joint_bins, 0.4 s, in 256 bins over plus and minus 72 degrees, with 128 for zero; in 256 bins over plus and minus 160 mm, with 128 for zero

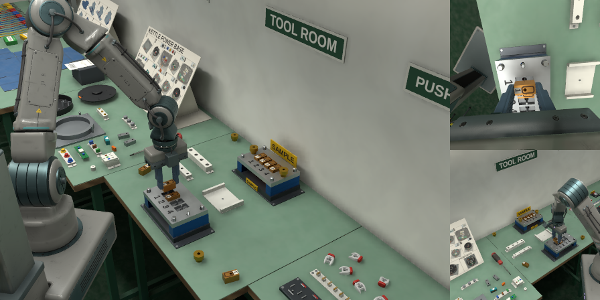R joints -12 31 -64 134 45 41 50, 315 -235 109, 0 1 -100, 69 -72 0, 38. Torso joints 512. Base. Camera -789 -606 943, 83 15 -53, 18 -98 0

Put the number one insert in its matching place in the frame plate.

135 128 132 127 130 132 124 64 128 128 128 128
